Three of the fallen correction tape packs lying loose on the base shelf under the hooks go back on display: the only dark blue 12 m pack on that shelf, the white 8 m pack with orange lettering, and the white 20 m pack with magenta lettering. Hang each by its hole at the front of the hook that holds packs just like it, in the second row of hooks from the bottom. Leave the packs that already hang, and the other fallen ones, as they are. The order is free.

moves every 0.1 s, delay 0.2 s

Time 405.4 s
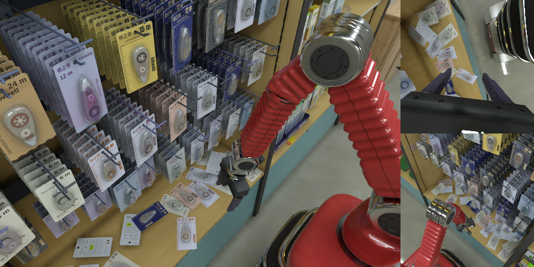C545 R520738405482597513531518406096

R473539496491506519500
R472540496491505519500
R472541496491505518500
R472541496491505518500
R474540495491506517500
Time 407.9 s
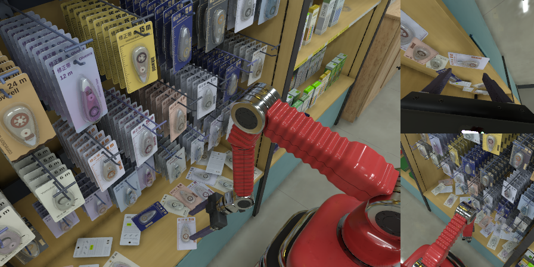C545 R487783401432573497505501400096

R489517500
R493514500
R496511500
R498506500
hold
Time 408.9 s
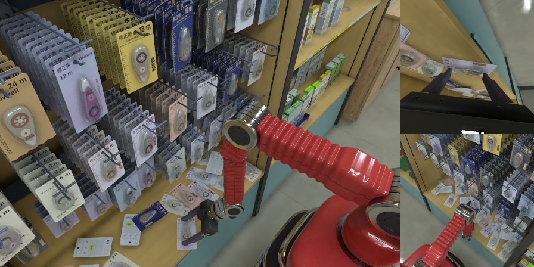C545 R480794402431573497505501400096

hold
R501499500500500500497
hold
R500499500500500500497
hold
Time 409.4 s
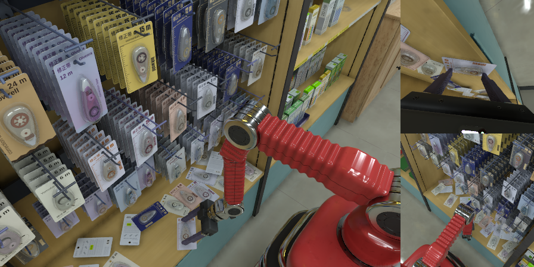C545 R481794401431573497505501400090

R500499500500500500497
hold
R500499500500500500497
hold
hold
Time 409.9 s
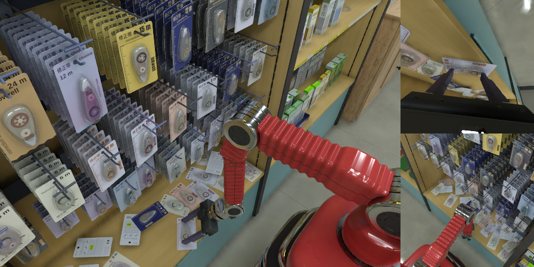C545 R480794402431573497505501400083

R501499500500500500497
hold
hold
hold
hold
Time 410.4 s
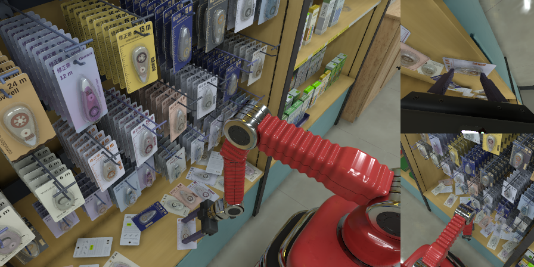C545 R481794402431573497505501400081

R500491500500500500497
R500483500
R499472500
R500467500
R500470500
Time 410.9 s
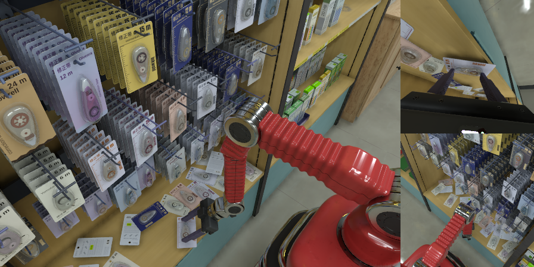C545 R481790402431573497505501400080

R500478500
R500488499
hold
hold
hold
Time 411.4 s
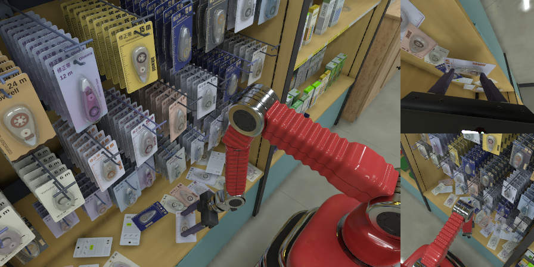C545 R481780401431573497505501400079

R501492492502498501500
R501483483504496502500
R502470471507493502500
R503463463509490502500
R503458456510489503500
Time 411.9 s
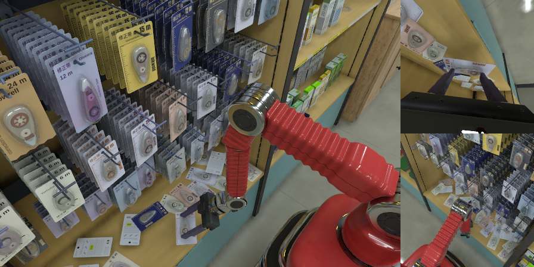C545 R481776397430572497508505400079

R503458455510489503500
R503457454510488503500
R503456455511488504500
R502456455511488504500
R500455456511488504500
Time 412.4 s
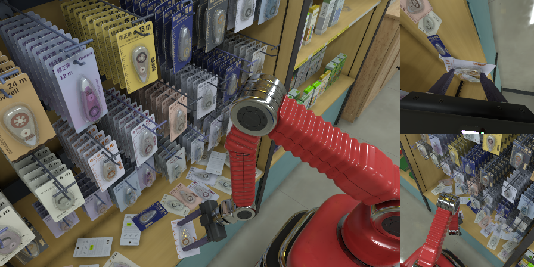C545 R482755376428569497526523406079

R496453459512488505500
R494450462512488506500
R491448466512489507500
R488445470512490507500
R486444475513490508500
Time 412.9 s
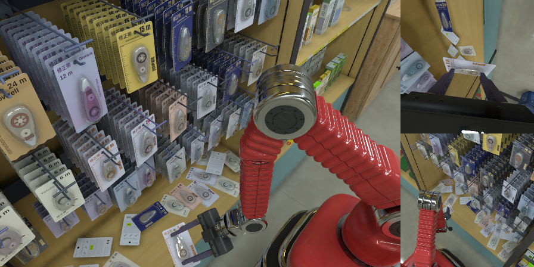C545 R481732355423564496541544420079

R484441479513491508500
R483441483512492508500
R483439486512493509500
R484439490512493510500
R486437492512494510500
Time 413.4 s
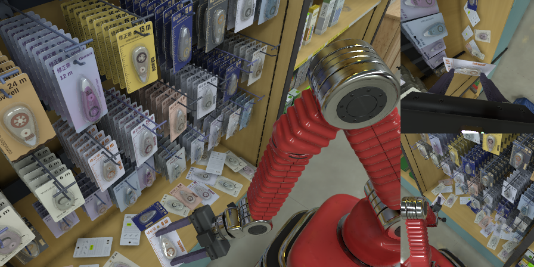C545 R473704344416555497545565439079

R488437493512494510500
R490436494513494510500
R492436496513495511500
R494435498513495512500
R496436502513496513500
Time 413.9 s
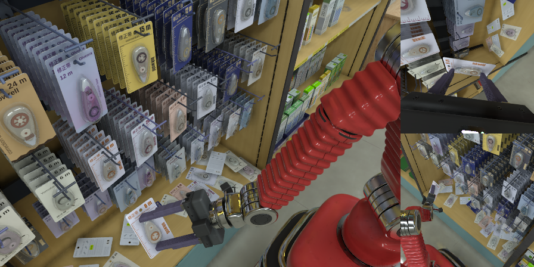C545 R467673341409541498538584460079

R497439505512497513500
R498450506509498511500
R498465506506499508500
R499482504503500505500
R499493502
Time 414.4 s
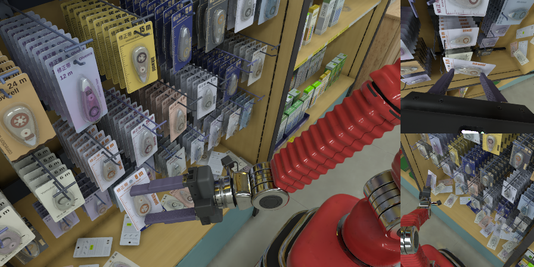C545 R465645342403523499522595480079

hold
hold
hold
R495500506
R490500512
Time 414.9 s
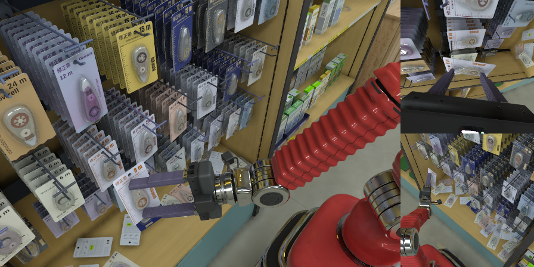C545 R465642343402520500520596481079

R486500516500499500500
R486500515
R488501513
R490501510501500501500
R492502508502500502500
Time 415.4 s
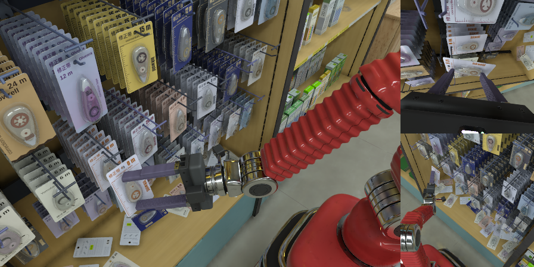C545 R460643349402520499520596482079

R493503507503500503500
R493505506503500504500
R493504506504500504500
R491504508505500505500
R490502509505500506500
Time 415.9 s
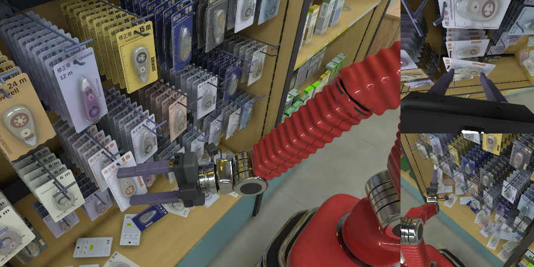C545 R456645353401516499516598485079

R489503510506500507500
R489501510507501508500
R490501510507501508500
R491500508506500507500
R495500505
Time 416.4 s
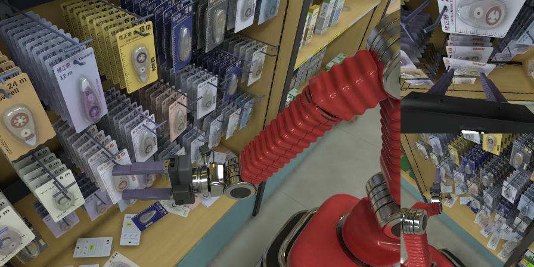C545 R450647358400505501505600496079

hold
hold
hold
R500499500500500500513
hold
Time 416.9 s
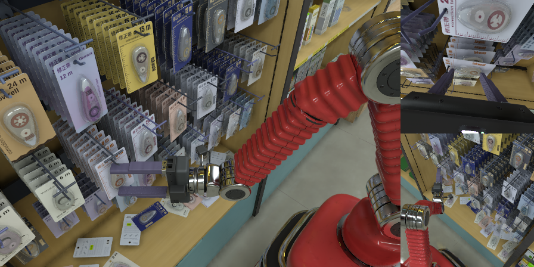C545 R449647360400500501500600500079

hold
hold
hold
hold
hold
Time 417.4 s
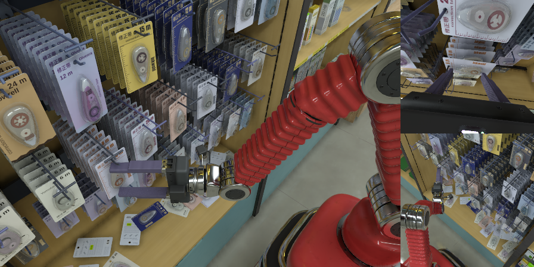C545 R449647360400500501500600500086

hold
R505498497
R513498492
R520502486499501500500
R523508482496502500500
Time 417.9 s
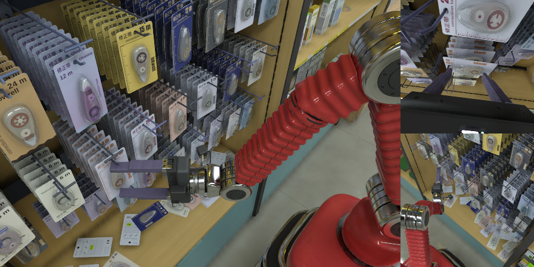C545 R449647359400500501500600500092

R519519482491504499500
R512530486486506499500
R505540490483508499500
R503546493481509499500
R505550495482509499500
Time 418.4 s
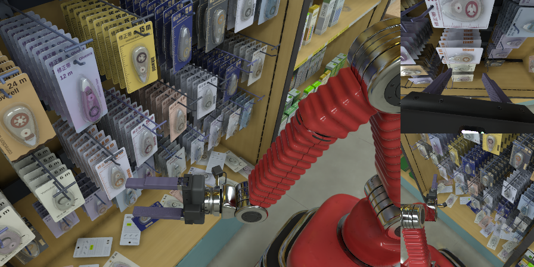C545 R458654352400501506501599489092

R508553497482510499500
R511556499483511499500
R513557501483511499500
R516557504484510500500
R517557507484510500500
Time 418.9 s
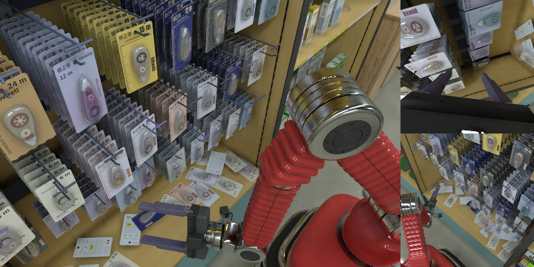C545 R462682350403507523496590456092

R517557510483511500500
R515556513483511500500
R512555516483511500500
R508553519483511500500
R504551521483511500500
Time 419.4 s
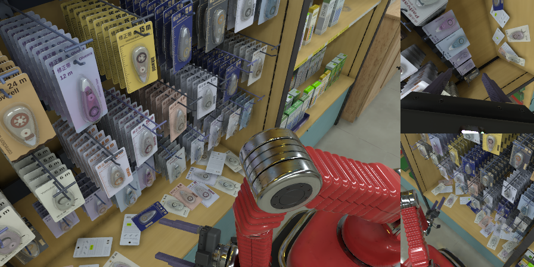C545 R469708354408514535487576436092

R501549522483511500500
R498547523483511499500
R495544524483512499500
R492542526483513500500
R489540527484513501500
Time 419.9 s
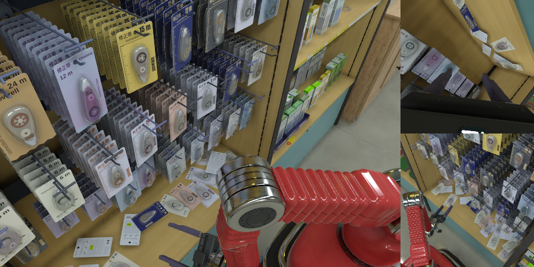C545 R470736365416526547471552420092

R487539530484513501500
R485537532485513501500
R483534535485513501500
R481531538485514502500
R480529542485514503500
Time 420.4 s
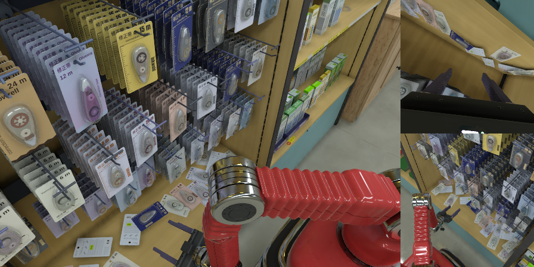C545 R465755379426537556453530417092

R479526545486514503500
R479525547486513503500
R479523546486512504500
R483521538487510504500
R487516526490507503500
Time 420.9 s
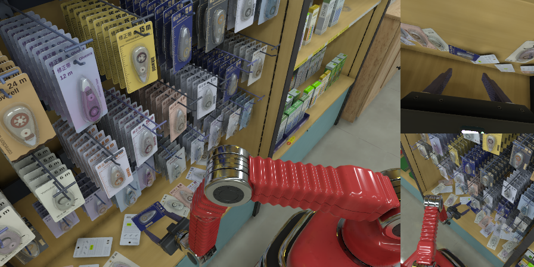C545 R454771402439549562431505428092

R492509514493504501500
R497503506
hold
hold
hold
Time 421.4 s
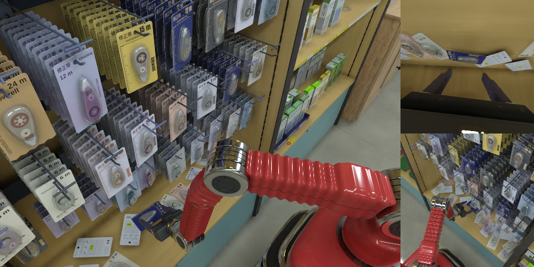C545 R449777412443555561425493435092

R496504504
R491511510500500501500
R486518516
R483521519
R485521516500499501500
R489519511
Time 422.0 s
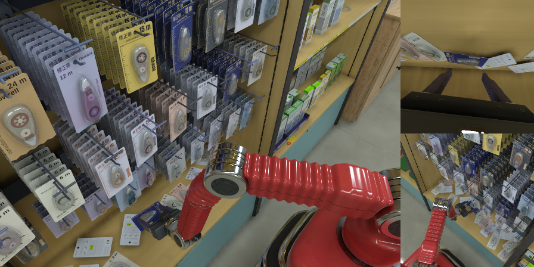C545 R445783417442554561425493435092

R493516507
R495512505
R498507502
hold
hold
